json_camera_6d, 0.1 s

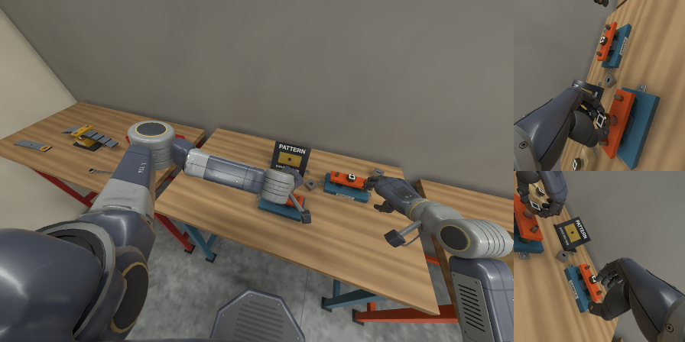R 363 84 541, 15 29 94, -32 -89 33, 42, tips 15 18 124, 21 75 126, 4 76 125, -12 76 122, -27 78 109. L 100 70 620, -20 39 90, -77 50 -39, 26, tips 15 -26 124, 22 -67 125, 4 -68 125, -12 -62 122, -28 -63 109. Base. Camera 621, 0 -66 -75
{"right": {"position": [0.363, 0.084, 0.541], "rotation": [-0.937, 0.347, 0.040, -0.316, -0.891, 0.326], "gripper": 0.042, "thumb": [0.015, 0.018, 0.124], "index": [0.021, 0.075, 0.126], "middle": [0.004, 0.076, 0.125], "ring": [-0.012, 0.076, 0.122], "little": [-0.027, 0.078, 0.109]}, "left": {"position": [0.100, 0.070, 0.620], "rotation": [0.602, 0.772, -0.203, -0.773, 0.500, -0.389], "gripper": 0.026, "thumb": [0.015, -0.026, 0.124], "index": [0.022, -0.067, 0.125], "middle": [0.004, -0.068, 0.125], "ring": [-0.012, -0.062, 0.122], "little": [-0.028, -0.063, 0.109]}, "base": [0.000, 0.000, 0.000]}

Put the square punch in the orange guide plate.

{"right": {"position": [0.364, 0.084, 0.541], "rotation": [-0.937, 0.347, 0.041, -0.316, -0.891, 0.326], "gripper": 0.042, "thumb": [0.015, 0.018, 0.124], "index": [0.022, 0.076, 0.126], "middle": [0.004, 0.076, 0.125], "ring": [-0.012, 0.076, 0.122], "little": [-0.027, 0.077, 0.109]}, "left": {"position": [0.101, 0.070, 0.620], "rotation": [0.605, 0.768, -0.212, -0.773, 0.502, -0.387], "gripper": 0.012, "thumb": [0.017, -0.048, 0.117], "index": [0.021, -0.052, 0.121], "middle": [0.005, -0.060, 0.123], "ring": [-0.012, -0.062, 0.122], "little": [-0.027, -0.064, 0.109]}, "base": [0.000, 0.000, 0.000]}
